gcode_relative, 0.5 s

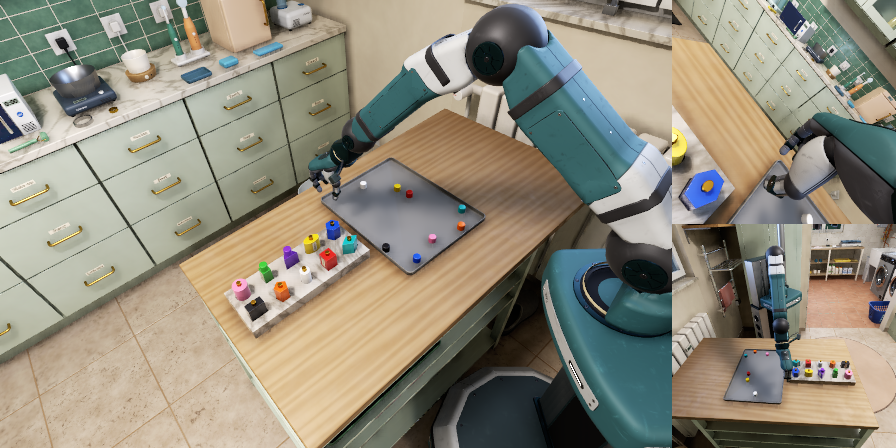R 557 -437 873, -2 -2 -100, 80 -61 0, 23, tips 15 21 124, 15 73 126, 6 43 74. Base. Camera 438 335 1550, 9 -69 -72, -100 -4 -9

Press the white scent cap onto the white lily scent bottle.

G91 G1 X-67.4 Y-102.0 Z-29.6 A-0.2 B-0.3 C-10.2 S22.8
